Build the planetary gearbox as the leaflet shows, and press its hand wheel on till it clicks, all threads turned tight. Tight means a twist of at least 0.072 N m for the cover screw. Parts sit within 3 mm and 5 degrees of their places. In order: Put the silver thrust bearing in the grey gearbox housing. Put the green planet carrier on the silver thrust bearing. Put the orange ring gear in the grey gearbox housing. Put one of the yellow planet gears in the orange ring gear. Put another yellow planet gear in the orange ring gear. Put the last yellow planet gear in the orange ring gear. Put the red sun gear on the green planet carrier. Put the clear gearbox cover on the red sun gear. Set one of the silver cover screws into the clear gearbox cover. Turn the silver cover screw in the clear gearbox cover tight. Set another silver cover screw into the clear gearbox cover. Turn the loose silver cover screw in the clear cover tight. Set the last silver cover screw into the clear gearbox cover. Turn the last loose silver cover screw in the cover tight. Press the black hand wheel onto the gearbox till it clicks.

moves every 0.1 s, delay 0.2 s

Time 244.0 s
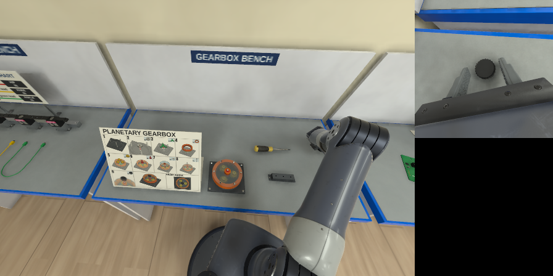C553 R660685374563574523534500406059e592579310

hold
R500500499500500500472
hold
hold
hold
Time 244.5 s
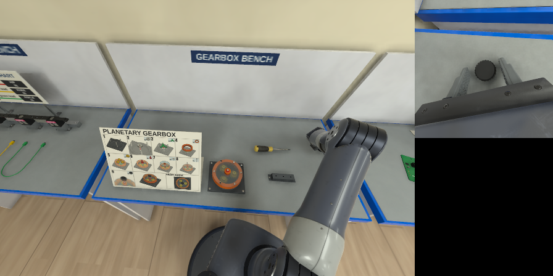C553 R664688372563574522533500406058e595583309

hold
hold
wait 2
R497490498
R492480497500499500500
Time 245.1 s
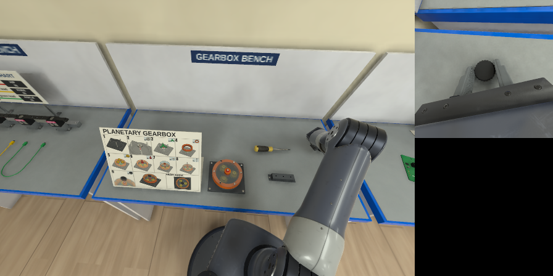C553 R664688372563574522533500406041e595584309

R478476493500498500500
R464479488500497500500
R454483485500496500500
R451487484500496501500
